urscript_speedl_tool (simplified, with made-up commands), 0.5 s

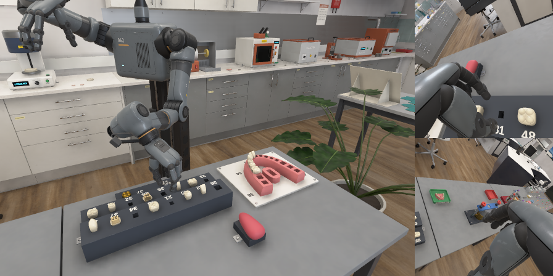R -438 59 728, 0 100 0, -42 0 -91, 96, tips 17 -13 122, 29 106 123, 6 107 125, -18 107 121. L -119 438 577, 1 100 0, -90 1 44, 19, tips 17 -22 123, 26 -70 125, 6 -44 75, -13 -40 67. Base. Camera 571, 0 44 90, 100 -1 0

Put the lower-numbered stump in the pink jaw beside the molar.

right: speedl(in_tool([0.000, 0.000, 0.000, 0.00, 0.00, 0.00]), a=5)
right: rq_move(0)
right: set_thumb([0.000, 0.000, 0.000])
right: set_index([0.000, 0.000, 0.000])
right: set_middle([0.000, 0.000, 0.000])
right: set_ring([0.000, 0.000, 0.000])
left: speedl(in_tool([0.191, 0.118, 0.005, -0.01, -0.01, 0.52]), a=5)
left: rq_move(204)
left: set_thumb([0.000, 0.000, 0.000])
left: set_index([0.000, 0.000, 0.000])
left: set_middle([0.000, 0.000, 0.000])
left: set_ring([0.000, 0.000, 0.000])
set_base([0.000, 0.000, 0.000])
